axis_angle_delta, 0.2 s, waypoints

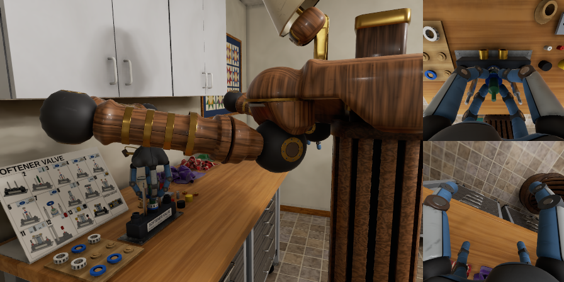R 248 -723 1133, 0 0 -100, 24 97 0, 195, tips 0 -110 179, 109 0 179, 0 109 179, -109 0 179. L 573 146 1073, 0 0 -100, 77 -64 0, 34, tips 0 28 178, 27 0 178, 0 -26 178, -27 0 178. Base. Camera -104 876 1411, 50 -85 -15, -87 -50 -3

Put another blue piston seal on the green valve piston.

right position: 0.0 0.0 0.0
left position: 0.0 0.0 -1.9; rotation: -0.46 -0.85 0.24 0.2; gripper: 2.0; thumb: 0.0 -1.0 -0.5; index: -1.6 0.1 -0.8; middle: 0.1 1.4 -0.7; ring: 1.5 -0.1 -0.7
base: 0.0 0.0 0.0
